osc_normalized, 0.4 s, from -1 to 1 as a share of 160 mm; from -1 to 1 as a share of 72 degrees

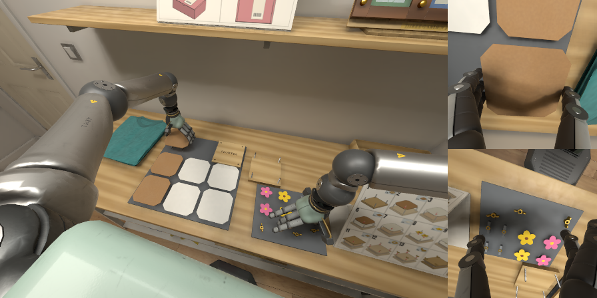R 391 -166 102, 1 -1 -100, -43 90 -1, 126, tips 0 -76 145, 23 102 129, 0 74 146, -23 101 131. L 646 454 74, 0 -1 -100, -8 100 -1, 126, tips 0 78 144, 23 -71 147, 0 -71 147, -23 -71 147. Base. Head 19 49. Camera 130 27 690, 62 21 -75, 32 -95 0

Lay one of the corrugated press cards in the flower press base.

[0.000, 0.002, 0.001, 0.000, 0.000, 0.000, -1.00, 0.000, 0.000, 0.000, 0.000, 0.000, 0.000, 0.000, 0.000, 0.000, 0.000, 0.000, 0.000, -0.020, -0.620, 0.064, 0.000, 0.000, 0.000, -0.86, 0.000, 0.000, 0.000, 0.000, 0.000, 0.000, 0.000, 0.000, 0.000, 0.000, 0.000, 0.000, 0.000, 0.000, 0.000, 0.000, 0.000]
